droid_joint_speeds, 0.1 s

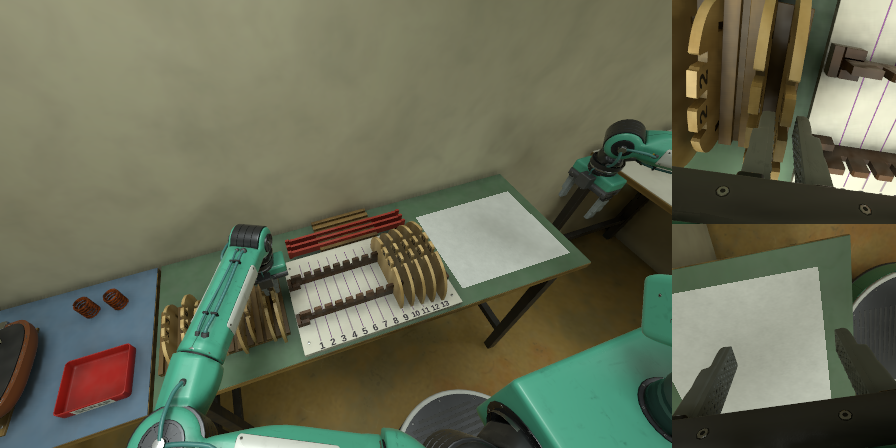R joints 132 71 -124 113 -76 91 -52, 493 -411 981, 0 0 -100, -100 1 0, 82. L joints 104 69 -103 98 95 -89 27, 565 463 910, -1 0 -100, -1 -100 0, 16. Torso joints 529. Base. Camera 106 392 1646, 63 -17 -76, -31 -95 -5

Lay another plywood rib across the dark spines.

[0.00, 0.00, 0.00, 0.00, 0.00, 0.00, 0.00, 0.25, -0.02, 0.00, 0.00, 0.01, -0.01, 0.02, 0.01, 0.86, 0.000, 0.000, 0.000, 0.00]
